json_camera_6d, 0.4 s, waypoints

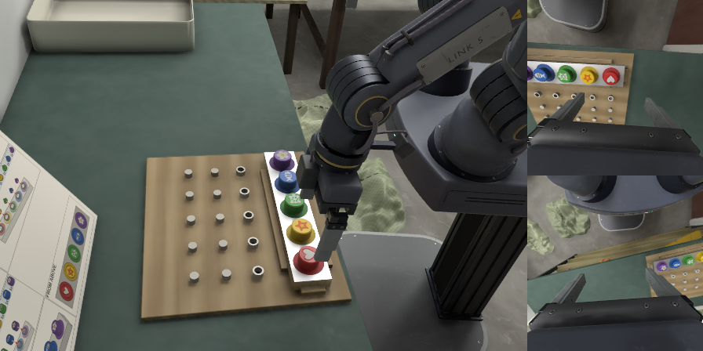R 167 -369 978, -7 74 67, -2 67 -74, 110. L 75 67 726, -17 73 66, 11 68 -73, 110. Base. Camera 679, 7 -74 -67
{"right": {"position": [0.167, -0.369, 0.978], "rotation": [0.997, 0.063, 0.035, -0.017, 0.673, -0.739], "gripper": 0.110}, "left": {"position": [0.075, 0.067, 0.726], "rotation": [0.979, 0.051, 0.197, 0.110, 0.679, -0.725], "gripper": 0.110}, "base": [0.000, 0.000, 0.000]}

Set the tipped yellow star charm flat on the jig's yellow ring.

{"right": {"position": [0.167, -0.369, 0.978], "rotation": [0.997, 0.062, 0.034, -0.017, 0.673, -0.739], "gripper": 0.110}, "left": {"position": [0.076, 0.069, 0.703], "rotation": [0.986, -0.049, 0.158, 0.150, 0.673, -0.724], "gripper": 0.110}, "base": [0.000, 0.000, 0.000]}
